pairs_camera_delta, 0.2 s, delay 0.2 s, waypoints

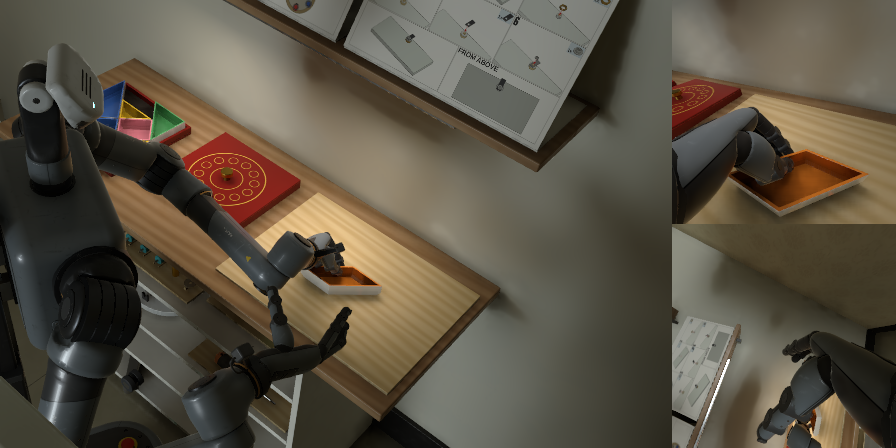R -43 127 1293, 13 -77 62, 91 34 24, 96, tips 17 -13 122, 29 106 123, 6 107 125, -18 107 121. L 4 97 1863, 44 61 65, 8 70 -71, 0, tips 17 -38 123, 24 -52 124, 6 -53 124, -13 -41 64. Base. Camera 1399, 12 -71 -69

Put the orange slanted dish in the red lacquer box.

R: position x=+0 y=+0 z=+0 | L: position x=+0 y=-3 z=-4 rotation rx=-0.4 ry=-0.4 rz=-0.4 thumb thumb_x=+6 thumb_y=-37 thumb_z=-21 index index_x=-2 index_y=+21 index_z=-11 middle middle_x=+0 middle_y=+17 middle_z=-10 ring ring_x=+0 ring_y=+0 ring_z=-4 | base forward=+0 left=+0 turn_left=+0.1
